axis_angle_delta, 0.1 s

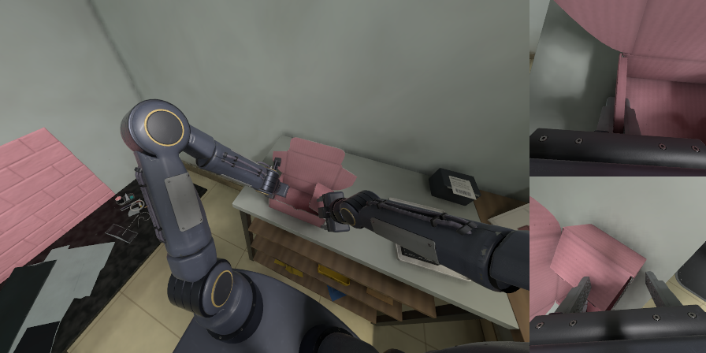R 412 -10 80, 39 27 -88, -76 -45 -47, 80. L 481 185 21, 54 1 -84, 1 -100 -1, 9. Base. Camera 42 35 619, 60 29 -74, 43 -90 0

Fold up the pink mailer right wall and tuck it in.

right position: 0.8 0.2 -0.5; rotation: -0.52 0.38 0.77 5.3; gripper: 8.0
left position: 0.1 0.0 -0.2; rotation: 0.43 -0.87 -0.23 0.6; gripper: 0.0
